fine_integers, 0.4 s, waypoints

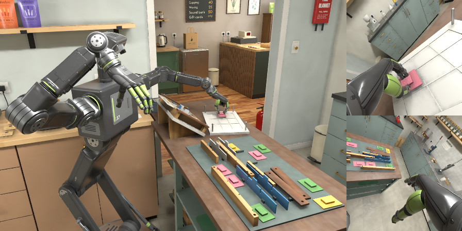R 360 -297 397, 0 0 -100, 100 0 0, 96, tips 15 -12 123, 21 106 124, 4 106 125, -13 107 122, -28 104 102. L 412 667 45, 1 0 -100, -91 -42 -1, 21, tips 15 -27 124, 23 -64 125, 6 -63 125, -11 -43 56, -22 -42 51. Base. Camera 824 -1006 687, -39 85 -36, 91 41 -3
35958,-29721,39680,-22176,-22182,-21,9600,1496,-1203,12307,2111,10564,12424,395,10632,12533,-1254,10668,12163,-2815,10436,10223,41220,66695,4512,-26371,16931,-74,2120,1503,-2730,12399,2343,-6357,12519,588,-6343,12534,-1058,-4296,5645,-2192,-4206,5114,0,0,0

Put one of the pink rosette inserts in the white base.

35969,-29787,39663,-22221,-22192,21,9600,1492,-1200,12307,2112,10562,12425,393,10631,12533,-1256,10666,12164,-2816,10434,10224,41308,66520,4567,-26368,16934,-79,629,1604,-4220,11998,2259,-5745,12335,557,-5584,12239,-1079,-4321,5618,-2151,-4203,5108,-10,10,-7
